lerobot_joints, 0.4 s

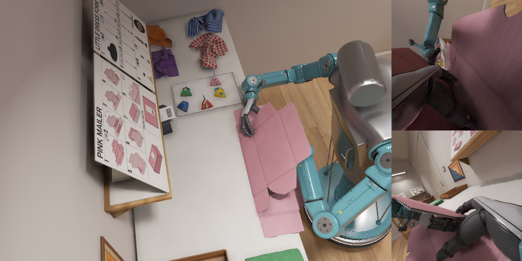R joints 24 40 -5 107 110 -68 6, 456 -163 843, -39 84 -36, 88 46 11, 96, tips 15 -12 123, 21 97 126, 4 107 125. L joints 66 22 -75 125 20 -66 -11, 474 -52 795, 68 -4 -73, 2 100 -4, 93, tips 14 7 124, 21 -102 125, 4 -99 125. Torso joints 157. Base. Camera 733 795 2213, 0 -59 -80, -98 16 -12
{"right_j1.pos": 24.0, "right_j2.pos": 39.8, "right_j3.pos": -5.0, "right_j4.pos": 106.6, "right_j5.pos": 110.4, "right_j6.pos": -68.5, "right_j7.pos": 6.5, "right_grip.pos": 100, "right_thumb_x.pos": 15.2, "right_thumb_y.pos": -12.2, "right_thumb_z.pos": 123.0, "right_index_x.pos": 20.7, "right_index_y.pos": 97.1, "right_index_z.pos": 126.2, "right_middle_x.pos": 4.3, "right_middle_y.pos": 107.3, "right_middle_z.pos": 125.2, "left_j1.pos": 65.5, "left_j2.pos": 22.4, "left_j3.pos": -74.7, "left_j4.pos": 125.3, "left_j5.pos": 20.1, "left_j6.pos": -66.3, "left_j7.pos": -10.8, "left_grip.pos": 97, "left_thumb_x.pos": 13.9, "left_thumb_y.pos": 7.3, "left_thumb_z.pos": 123.7, "left_index_x.pos": 20.7, "left_index_y.pos": -101.8, "left_index_z.pos": 124.5, "left_middle_x.pos": 4.1, "left_middle_y.pos": -99.4, "left_middle_z.pos": 125.3, "t1.pos": 156.8, "forward.pos": 0.0, "left.pos": 0.0, "turn_left.pos": 0.0}

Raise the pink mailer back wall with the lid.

{"right_j1.pos": 25.8, "right_j2.pos": 39.8, "right_j3.pos": -6.0, "right_j4.pos": 105.2, "right_j5.pos": 111.0, "right_j6.pos": -69.5, "right_j7.pos": 7.7, "right_grip.pos": 100, "right_thumb_x.pos": 15.0, "right_thumb_y.pos": -12.0, "right_thumb_z.pos": 123.1, "right_index_x.pos": 20.4, "right_index_y.pos": 94.6, "right_index_z.pos": 126.7, "right_middle_x.pos": 4.1, "right_middle_y.pos": 106.3, "right_middle_z.pos": 125.1, "left_j1.pos": 64.9, "left_j2.pos": 22.7, "left_j3.pos": -75.2, "left_j4.pos": 123.5, "left_j5.pos": 20.3, "left_j6.pos": -65.8, "left_j7.pos": -10.8, "left_grip.pos": 81, "left_thumb_x.pos": 29.1, "left_thumb_y.pos": -4.1, "left_thumb_z.pos": 125.9, "left_index_x.pos": 24.8, "left_index_y.pos": -84.9, "left_index_z.pos": 127.7, "left_middle_x.pos": 4.1, "left_middle_y.pos": -99.0, "left_middle_z.pos": 125.2, "t1.pos": 155.9, "forward.pos": -0.1, "left.pos": 0.0, "turn_left.pos": 0.0}
